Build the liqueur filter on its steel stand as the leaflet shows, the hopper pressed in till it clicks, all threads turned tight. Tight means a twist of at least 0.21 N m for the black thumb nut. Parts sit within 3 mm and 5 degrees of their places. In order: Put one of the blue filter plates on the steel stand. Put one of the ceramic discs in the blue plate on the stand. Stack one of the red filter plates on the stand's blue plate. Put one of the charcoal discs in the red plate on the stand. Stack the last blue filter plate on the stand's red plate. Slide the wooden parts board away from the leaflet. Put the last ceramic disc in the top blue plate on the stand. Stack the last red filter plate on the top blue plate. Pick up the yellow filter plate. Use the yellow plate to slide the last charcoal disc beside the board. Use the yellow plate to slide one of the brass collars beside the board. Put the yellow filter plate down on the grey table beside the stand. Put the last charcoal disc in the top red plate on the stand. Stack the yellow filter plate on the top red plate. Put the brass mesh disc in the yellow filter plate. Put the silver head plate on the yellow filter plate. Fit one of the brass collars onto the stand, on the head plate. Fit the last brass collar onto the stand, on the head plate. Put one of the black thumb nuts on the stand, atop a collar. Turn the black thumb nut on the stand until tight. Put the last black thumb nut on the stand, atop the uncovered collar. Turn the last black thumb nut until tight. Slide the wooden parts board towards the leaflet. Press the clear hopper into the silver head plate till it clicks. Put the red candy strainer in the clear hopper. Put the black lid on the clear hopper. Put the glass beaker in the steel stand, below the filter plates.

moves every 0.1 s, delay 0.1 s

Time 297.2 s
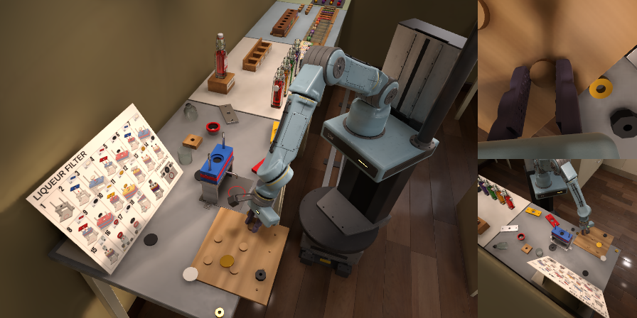C545 R508709390466592479447500585025e558608451

R500500500
hold
hold
R499500501
R499498501500500500515
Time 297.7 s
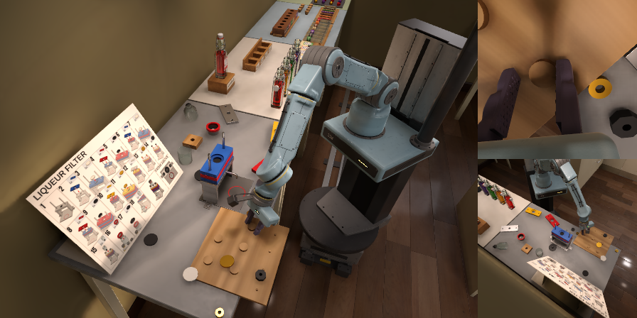C545 R508709390467592479447500585036e557608451

R499491501500500501500
R497483498499500502500
R484481488496500507500
R469483476493501513500
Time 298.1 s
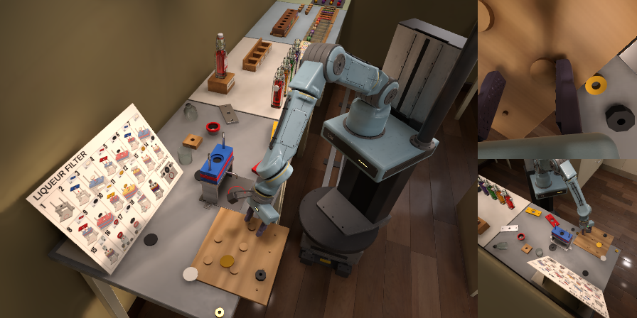C545 R507706390466592479447500585051e558606452

R462488469491502516500
R459490467491502517500
R457493466490501517500
R456493465490501518500
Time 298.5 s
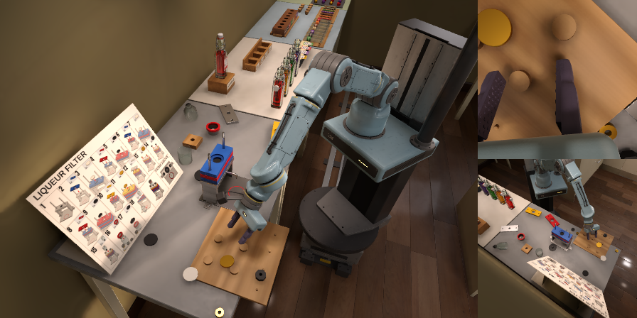C545 R494700380450581471449499586051e562611443

R457494466490501518500
R460494467490501517500
R470496473493501513500
R479496480495500510500
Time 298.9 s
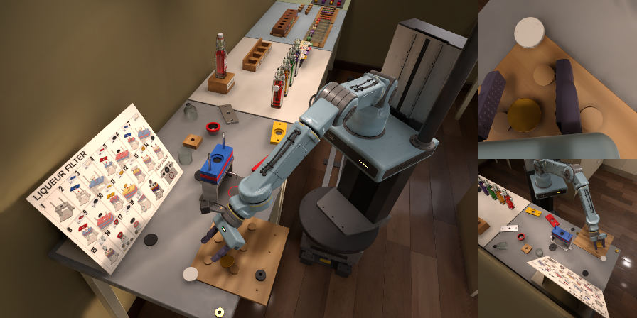C545 R474697364429559461451500587051e566629429

R489498490
hold
R498500500499500501500
R499500500
